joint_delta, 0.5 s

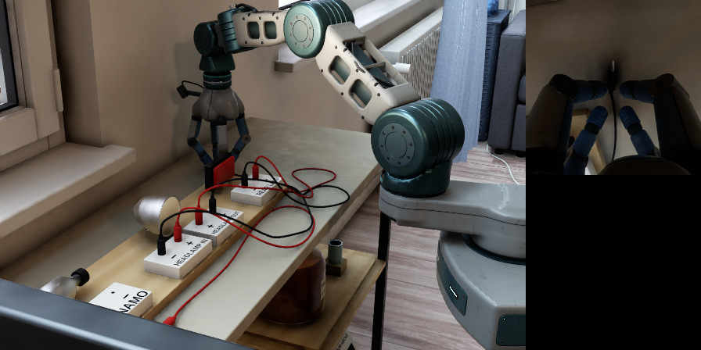R joints 16 31 49 60 0 72 121, 562 -413 35, 0 0 -100, -98 -20 0, 29, tips 0 -24 158, 24 0 157, 0 24 157, -24 0 158. Torso joints 436. Base. Camera 469 1042 576, 0 -93 -37, -100 0 0

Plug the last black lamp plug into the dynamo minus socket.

R495505519512500467500500i500500500m500500500r500500500 B500500500
